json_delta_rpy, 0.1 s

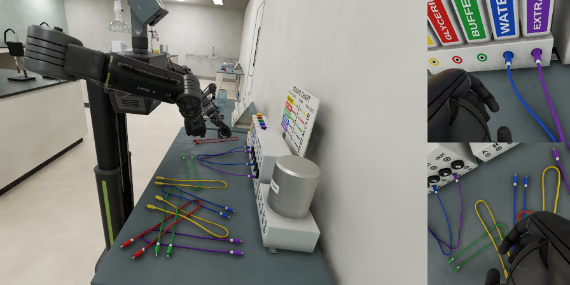R 328 -253 364, -24 92 -32, 43 -19 -88, 11, tips 14 23 91, 15 56 92, 5 37 62, -8 34 55, -18 33 50. L 448 300 85, 8 -47 -88, -91 -39 12, 11, tips 14 -23 90, 14 -56 91, 5 -36 63, -8 -34 56, -18 -33 50. Base. Camera 405 -978 628, -1 91 -41, 99 6 9

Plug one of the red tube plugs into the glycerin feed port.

{"left": {"position": {"x": -5.1, "y": 3.8, "z": 0.7}, "rotation": {"roll": 0.1, "pitch": -0.2, "yaw": -4.0}, "grip": 0.14}}
